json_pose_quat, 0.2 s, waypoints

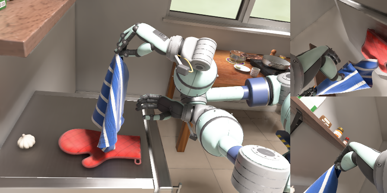R 678 -172 392, 69 -35 -64, 57 -29 77, 0, tips 15 40 125, 22 50 126, 5 48 125, -12 47 122. L 581 -199 172, 95 31 -3, -31 95 1, 42, tips 15 -18 124, 21 -75 125, 4 -75 126, -13 -75 122. Camera 708 428 614, -17 -84 -51, -98 11 15
{"right": {"position": [0.678, -0.172, 0.392], "rotation": [0.362, 0.773, 0.471, 0.223], "gripper": 0.000, "thumb": [0.015, 0.040, 0.125], "index": [0.022, 0.050, 0.126], "middle": [0.005, 0.048, 0.125], "ring": [-0.012, 0.047, 0.122]}, "left": {"position": [0.581, -0.199, 0.172], "rotation": [0.686, -0.111, 0.710, 0.113], "gripper": 0.042, "thumb": [0.015, -0.018, 0.124], "index": [0.021, -0.075, 0.125], "middle": [0.004, -0.075, 0.126], "ring": [-0.013, -0.075, 0.122]}}

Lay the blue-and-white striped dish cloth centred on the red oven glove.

{"right": {"rotation": [0.362, 0.773, 0.470, 0.224], "thumb": [0.022, 0.082, 0.099], "index": [0.018, 0.023, 0.111], "middle": [0.005, 0.035, 0.117]}, "left": {"position": [0.607, -0.203, 0.164], "rotation": [0.713, -0.132, 0.672, 0.150], "thumb": [0.015, -0.018, 0.125]}}
